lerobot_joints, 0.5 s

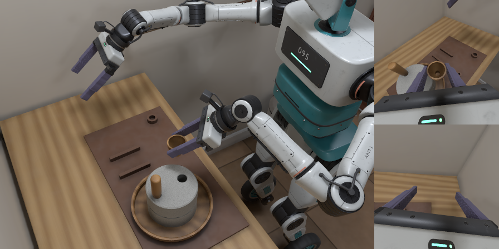R joints 80 34 -59 69 -132 68 31, 762 -286 1079, 74 -2 -67, -3 -100 0, 128. L joints 72 33 -65 109 -126 72 36, 574 32 1031, 59 -40 -70, -56 -83 0, 57. Torso joints 369. Base. Camera 836 663 1869, -29 -61 -74, -91 41 2
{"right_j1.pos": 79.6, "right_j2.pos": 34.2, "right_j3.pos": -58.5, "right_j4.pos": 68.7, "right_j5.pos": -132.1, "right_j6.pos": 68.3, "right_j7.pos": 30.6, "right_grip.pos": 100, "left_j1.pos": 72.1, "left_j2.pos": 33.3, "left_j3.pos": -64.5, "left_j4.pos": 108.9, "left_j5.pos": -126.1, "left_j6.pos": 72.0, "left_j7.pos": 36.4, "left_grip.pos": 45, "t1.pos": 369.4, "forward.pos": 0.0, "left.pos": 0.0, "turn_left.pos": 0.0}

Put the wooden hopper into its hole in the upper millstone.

{"right_j1.pos": 79.6, "right_j2.pos": 34.2, "right_j3.pos": -58.5, "right_j4.pos": 68.7, "right_j5.pos": -132.1, "right_j6.pos": 68.4, "right_j7.pos": 30.6, "right_grip.pos": 100, "left_j1.pos": 70.6, "left_j2.pos": 43.2, "left_j3.pos": -63.0, "left_j4.pos": 109.6, "left_j5.pos": -122.9, "left_j6.pos": 68.3, "left_j7.pos": 32.8, "left_grip.pos": 36, "t1.pos": 369.5, "forward.pos": 0.0, "left.pos": 0.0, "turn_left.pos": 0.0}
